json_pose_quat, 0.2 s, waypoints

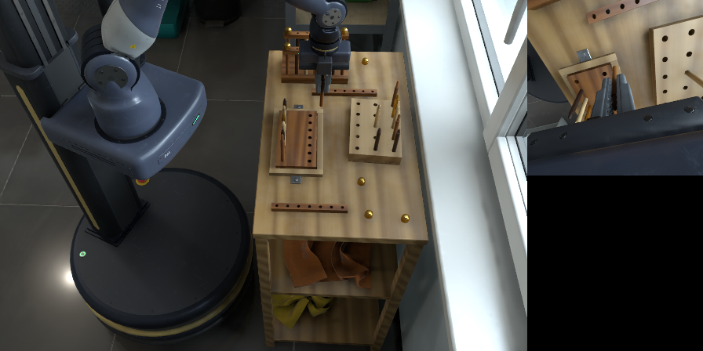R 414 282 106, 1 0 -100, 91 41 1, 8. Base. Camera 749 -577 992, -31 51 -80, 88 47 -4
{"arm": {"position": [0.414, 0.282, 0.106], "rotation": [0.003, 0.541, 0.841, 0.003], "gripper": 0.008}, "base": [0.000, 0.000, 0.000]}

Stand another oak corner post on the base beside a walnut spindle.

{"arm": {"position": [0.373, 0.256, 0.106], "rotation": [0.002, 0.541, 0.841, 0.000], "gripper": 0.000}}
